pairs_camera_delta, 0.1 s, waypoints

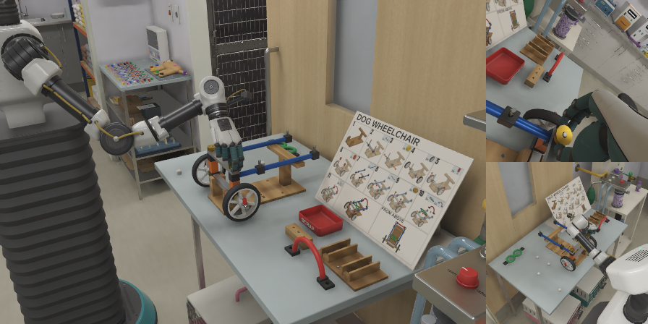R -27 8 1332, 6 91 42, 36 37 -86, 25, tips 14 27 124, 23 67 125, 6 65 125, -10 42 56, -22 41 51. Base. Camera 734, -5 -91 -42

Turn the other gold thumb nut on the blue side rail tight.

position x=+0 y=+1 z=-1 rotation rx=-0.9 ry=-14.4 rz=-6.3 grip=+4 thumb thumb_x=-1 thumb_y=-2 thumb_z=+0 index index_x=+0 index_y=+3 index_z=+0 middle middle_x=+0 middle_y=+4 middle_z=+0 ring ring_x=+0 ring_y=+0 ring_z=+0 little little_x=+1 little_y=-1 little_z=+2 | base forward=+0 left=+0 turn_left=+0.1
